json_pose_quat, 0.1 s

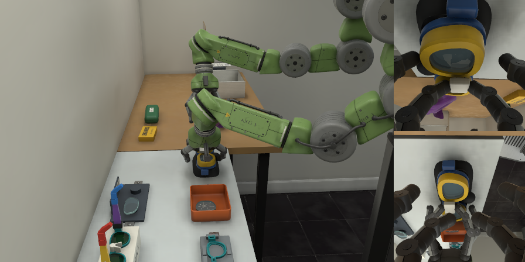R 506 -121 123, -12 41 -91, -96 -27 0, 82, tips 18 -49 147, 18 49 147, -18 21 147, -18 -12 146. L 495 -2 54, 14 -56 -81, 97 25 0, 82, tips 18 49 147, 18 -49 147, -18 -16 149, -18 17 149. Base. Camera 308 971 568, 19 -89 -40, -98 -20 -2
{"right": {"position": [0.506, -0.121, 0.123], "rotation": [0.130, -0.778, 0.590, 0.173], "gripper": 0.082, "thumb": [0.018, -0.049, 0.147], "index": [0.018, 0.049, 0.147], "middle": [-0.018, 0.021, 0.147], "ring": [-0.018, -0.012, 0.146]}, "left": {"position": [0.495, -0.002, 0.054], "rotation": [0.240, 0.584, 0.753, -0.187], "gripper": 0.082, "thumb": [0.018, 0.049, 0.147], "index": [0.018, -0.049, 0.147], "middle": [-0.018, -0.016, 0.149], "ring": [-0.018, 0.017, 0.149]}, "base": [0.000, 0.000, 0.000]}

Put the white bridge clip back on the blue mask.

{"right": {"position": [0.506, -0.120, 0.123], "middle": [-0.018, 0.020, 0.146], "ring": [-0.018, -0.012, 0.145]}, "left": {"position": [0.495, -0.002, 0.052], "rotation": [0.238, 0.584, 0.753, -0.187], "thumb": [0.018, 0.049, 0.146], "index": [0.018, -0.049, 0.146], "middle": [-0.018, -0.031, 0.148], "ring": [-0.018, 0.031, 0.149]}}
